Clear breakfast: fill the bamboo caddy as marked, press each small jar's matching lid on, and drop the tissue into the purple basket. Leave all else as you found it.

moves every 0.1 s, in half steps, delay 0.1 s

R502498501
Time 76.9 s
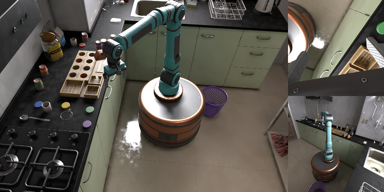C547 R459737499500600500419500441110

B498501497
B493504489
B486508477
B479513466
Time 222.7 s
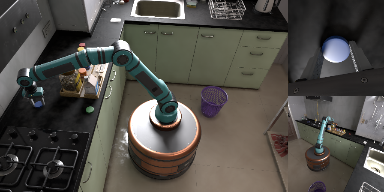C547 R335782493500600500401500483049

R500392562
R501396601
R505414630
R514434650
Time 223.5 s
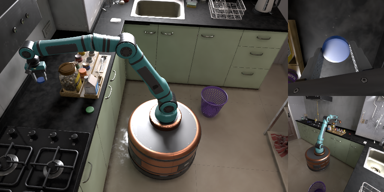C547 R338757526500600499402500483049

R587482641512474503500
R602488629516464505500
R615492616517458507500
R628494601517454507500
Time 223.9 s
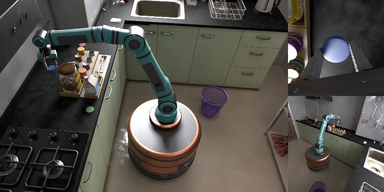C547 R353754553497600505406499467049

R638496585519452508500
R645498571518452509500
R649500557516454508500
R647508542513458509500
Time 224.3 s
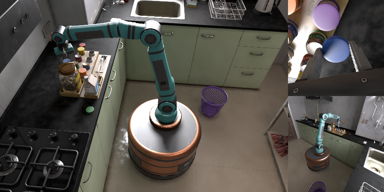C547 R372754566491599512416499445049

R638516531512466508500
R605526519508476505500
R568532509505486503500
R534526503
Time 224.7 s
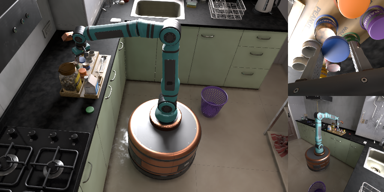C547 R395756573483597516430499429049

hold
hold
hold
hold
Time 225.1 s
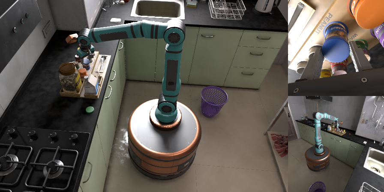C547 R399760573482597517432500427049

hold
hold
R501498496
R499498494
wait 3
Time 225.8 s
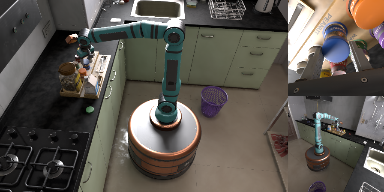C547 R399760573482597517432500427049

R502506497500498500500
R502512497
R500510500
R496504502
R495498504
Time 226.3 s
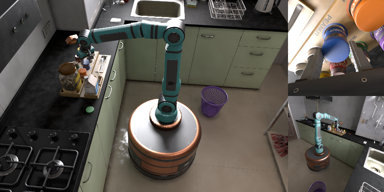C547 R399761573482597516432500426049

R495500504498500499500
R497504501491500492500
R500510500483500482500
R501514498476500475500
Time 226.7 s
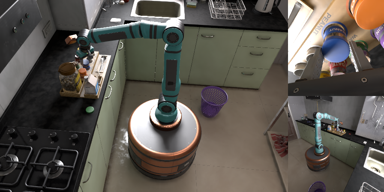C547 R398762574483597515432500426049

R502518497474500471500
R504524498481500478500
R502530497489500488500
R505530496496500495500
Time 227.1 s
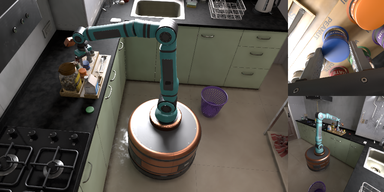C547 R398764574499600501432500426049

R502528497
R502518497
R502506497
R504496498
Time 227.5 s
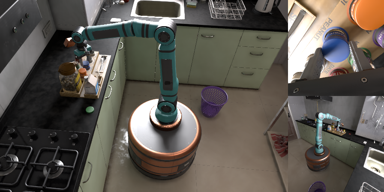C547 R398764574499600500432500426049

R504490498
R504488498
hold
hold
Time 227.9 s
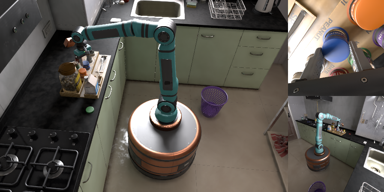C547 R398764574500600500432500426049

R502494497
hold
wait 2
R501502498
R501506498
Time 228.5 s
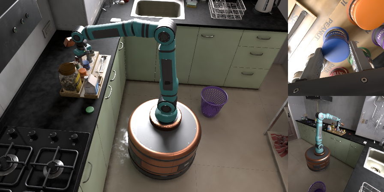C547 R398763573500600500432500426049

R501506498
R501502498500500500514
hold
hold
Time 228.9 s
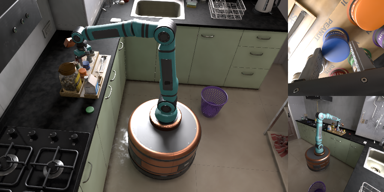C547 R398764573500600500432500426063

hold
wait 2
R502472497
R502440497500500500511
R502396497
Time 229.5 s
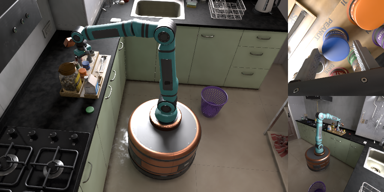C547 R398762573500600500432500426063

R505364496500498500500
R513346484500494500500
R525346466500490500500
R545374431500486500500
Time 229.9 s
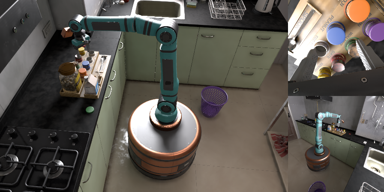C547 R399741572500600500434500425074

R563410400500482500500
R574448372500480500500
R574476357500478500500
R568492349500478500500
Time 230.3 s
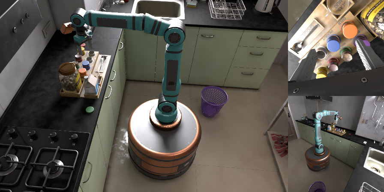C547 R409726556500600500442500419074

R560498343500478500500
R549498338498476499500
R538500333498476499500
R524500332498476499500
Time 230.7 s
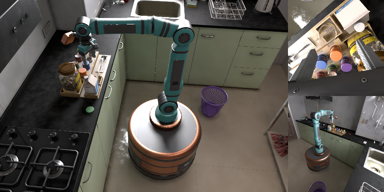C547 R419726527500600500455500411074

R513502331498478499500
R501508331498478499500
R492518334497478501500
R486554354497480501500
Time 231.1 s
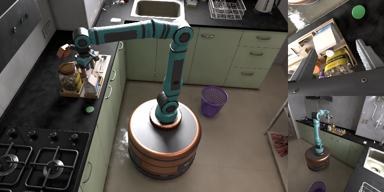C547 R420726503500600501465501406074

R484592379497482501500
R487630417498484499500
R491650448500486500500
R496656476
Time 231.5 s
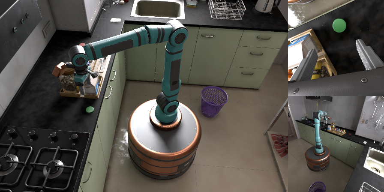C547 R418742484500600500475500403074

R499648490
R502620497
R503586499
R502548501
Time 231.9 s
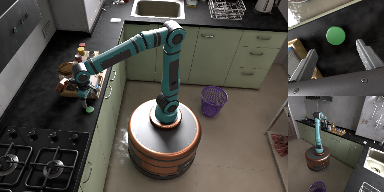C547 R417765482500600501478501402074

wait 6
R502498501
hold
hold
R502516501
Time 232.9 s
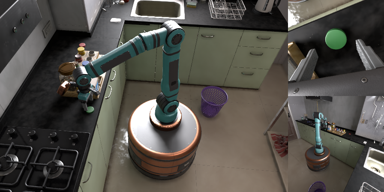C547 R417769482500600500478500403074

R502534501498500499500
R502554501
R502562501
R502556501
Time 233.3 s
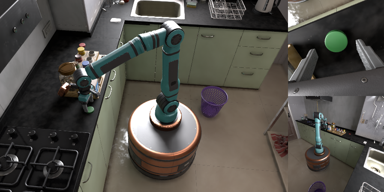C547 R417776483500600500478500402074

R500540500
R503522499
hold
hold
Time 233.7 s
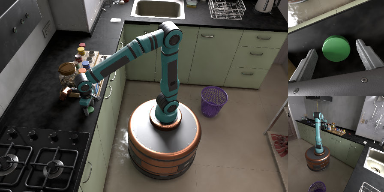C547 R417782483501600500478500403074

R502498501499500502463
hold
hold
hold
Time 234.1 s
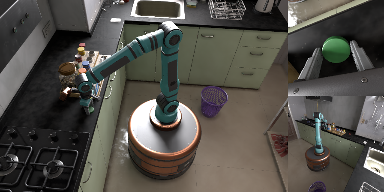C547 R417783483500600499478499403049

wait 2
R501472498
R501442498
R502398501
R502366501
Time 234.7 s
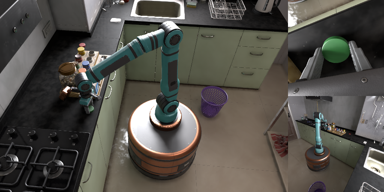C547 R417779483500600499478499403048

R502346501
R502338501
R502334501
R502336508
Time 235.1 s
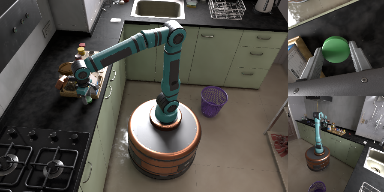C547 R417752483500600499478499403048

R503352535
R503372572
R500410613
R496444641
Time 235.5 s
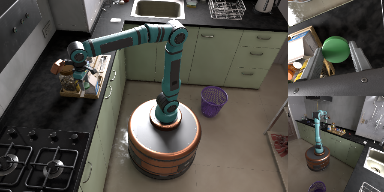C547 R417729490500600499478499402048

R488474657
R478492660
R468500661503502502500
R458502659505504503500
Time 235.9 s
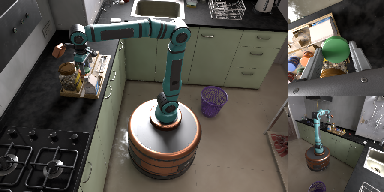C547 R415724512500600498478498403048

R447504657506510506500
R436508652505516511500
R425518647506522513500
R420528641506526516500
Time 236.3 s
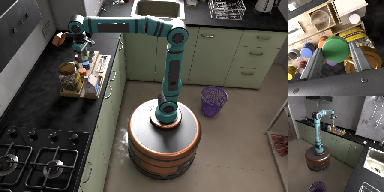C547 R405725541496600500472499404048

R412544634508528517500
R410562623511530517500
R413584608511530517500
R422606590511528517500
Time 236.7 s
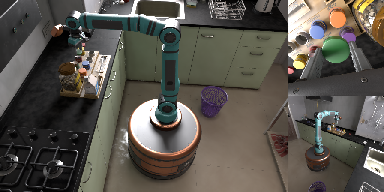C547 R393730560489599504458499409048

R439622568510524514500
R456628545508520513500
R475610524506514509500
R487584508
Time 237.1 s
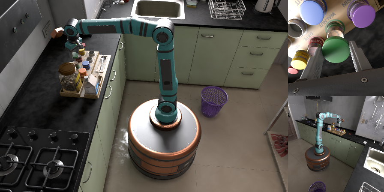C547 R381749574482598511446500416048

R497548501502504504500
hold
hold
hold
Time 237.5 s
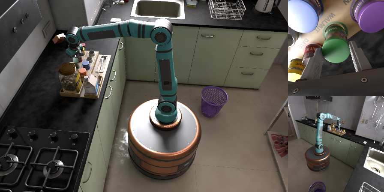C547 R380760575480597513442499418048

hold
hold
hold
R501498496
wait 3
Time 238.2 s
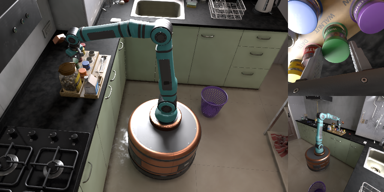C547 R379760575480597513442499418048

hold
R502504497
R502508497
R498508499
R496502502
R495500504501500498500
